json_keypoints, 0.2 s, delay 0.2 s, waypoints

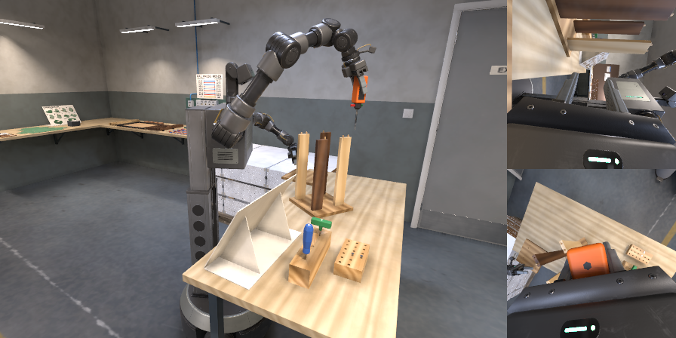R 614 -142 602, 42 12 -90, 27 -96 0, 42. L 389 375 154, -1 -100 -9, -20 -9 98, 48. Base. Camera 289 -1376 636, -9 95 -30, 100 10 1
{"right": {"points": [563.7, -156.5, 709.9, 605.6, -112.6, 601.9, 622.3, -172.1, 601.9]}, "left": {"points": [389.9, 494.9, 165.4, 382.4, 372.4, 187.6, 396.1, 378.4, 121.1]}, "base": [0.0, 0.0, 0.000]}

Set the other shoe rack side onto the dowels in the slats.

{"right": {"points": [562.2, -157.6, 710.7, 605.7, -117.9, 603.0, 620.2, -167.6, 603.0]}, "left": {"points": [305.5, 555.7, 130.4, 335.6, 438.1, 159.2, 339.6, 442.2, 91.3]}, "base": [0.1, 0.0, -0.001]}
